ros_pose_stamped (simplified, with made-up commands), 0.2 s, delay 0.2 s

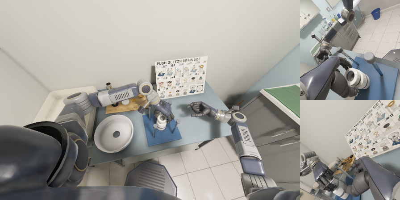R 477 -149 150, -42 90 -14, 90 43 0, 28, tips 15 17 124, 15 76 125, 7 44 74, -10 40 66, -22 39 59. L 402 12 124, 0 1 -100, 15 99 1, 61, tips 15 -9 125, 24 -84 126, 6 -85 125, -10 -41 66, -22 -39 60. Base. Head 13 52. Camera 107 17 664, 60 14 -79, 23 -97 0
right_pose: {position: {x: 0.4767, y: -0.1494, z: 0.1503}, orientation: {x: -0.404, y: -0.637, z: -0.351, w: 0.554}}
right_gripper: {position: 0.0278}
right_thumb: {thumb_x: 0.0147, thumb_y: 0.0171, thumb_z: 0.1243}
right_index: {index_x: 0.0152, index_y: 0.0761, index_z: 0.1251}
right_middle: {middle_x: 0.0066, middle_y: 0.0435, middle_z: 0.0740}
right_ring: {ring_x: -0.0099, ring_y: 0.0399, ring_z: 0.0658}
right_little: {little_x: -0.0216, little_y: 0.0394, little_z: 0.0592}
left_pose: {position: {x: 0.4017, y: 0.0116, z: 0.1241}, orientation: {x: 0.075, y: 0.997, z: 0.004, w: 0.002}}
left_gripper: {position: 0.0606}
left_thumb: {thumb_x: 0.0146, thumb_y: -0.0088, thumb_z: 0.1246}
left_index: {index_x: 0.0239, index_y: -0.0843, index_z: 0.1255}
left_middle: {middle_x: 0.0061, middle_y: -0.0845, middle_z: 0.1253}
left_ring: {ring_x: -0.0097, ring_y: -0.0410, ring_z: 0.0656}
left_little: {little_x: -0.0215, little_y: -0.0389, little_z: 0.0599}
base: {forward: 0.0000, left: 0.0000, turn_left: 0.000}
head: {pan: 0.230, tilt: 0.901}

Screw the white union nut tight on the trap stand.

right_pose: {position: {x: 0.4769, y: -0.1494, z: 0.1505}, orientation: {x: -0.404, y: -0.638, z: -0.351, w: 0.554}}
right_gripper: {position: 0.0274}
right_thumb: {thumb_x: 0.0148, thumb_y: 0.0169, thumb_z: 0.1249}
right_index: {index_x: 0.0152, index_y: 0.0764, index_z: 0.1249}
right_middle: {middle_x: 0.0066, middle_y: 0.0435, middle_z: 0.0741}
right_ring: {ring_x: -0.0099, ring_y: 0.0398, ring_z: 0.0658}
right_little: {little_x: -0.0216, little_y: 0.0395, little_z: 0.0591}
left_pose: {position: {x: 0.4002, y: 0.0118, z: 0.1250}, orientation: {x: -0.300, y: 0.954, z: 0.004, w: -0.001}}
left_gripper: {position: 0.0506}
left_thumb: {thumb_x: 0.0146, thumb_y: -0.0128, thumb_z: 0.1246}
left_index: {index_x: 0.0239, index_y: -0.0793, index_z: 0.1255}
left_middle: {middle_x: 0.0061, middle_y: -0.0794, middle_z: 0.1253}
left_ring: {ring_x: -0.0098, ring_y: -0.0404, ring_z: 0.0668}
left_little: {little_x: -0.0215, little_y: -0.0389, little_z: 0.0589}
base: {forward: 0.0001, left: 0.0000, turn_left: 0.000}
